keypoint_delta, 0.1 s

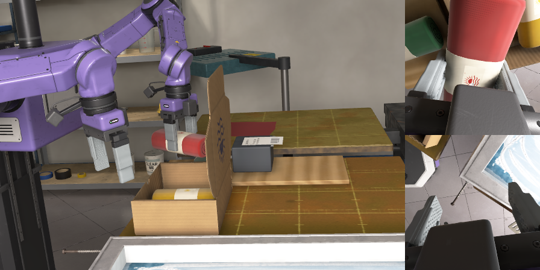R -203 331 1013, 7 100 6, 59 1 -81, 94. L -83 385 1359, -1 100 1, -63 0 -77, 65. Base. Camera 527, -2 26 96, 100 8 0

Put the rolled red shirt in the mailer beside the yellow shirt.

R500500500 L505507476522500496481500503
